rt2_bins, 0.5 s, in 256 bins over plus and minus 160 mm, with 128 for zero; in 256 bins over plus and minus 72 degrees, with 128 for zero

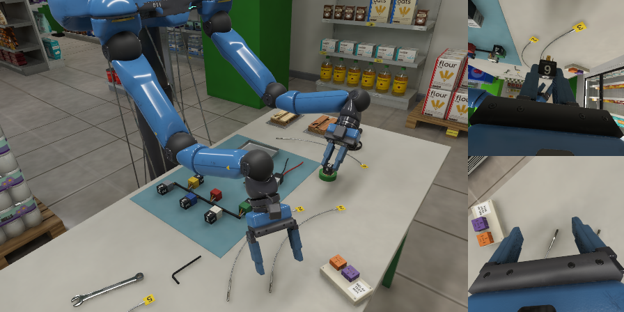R 749 -339 94, 46 -26 -85, -48 -88 0, 86. L 681 47 128, 2 -72 -70, 100 2 0, 27. Base. Camera 1020 -780 693, -57 64 -52, 76 64 -4

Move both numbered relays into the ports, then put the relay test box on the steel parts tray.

0 128 128 128 128 128 128 21 128 128 128 128 128 128 255 128 131 142
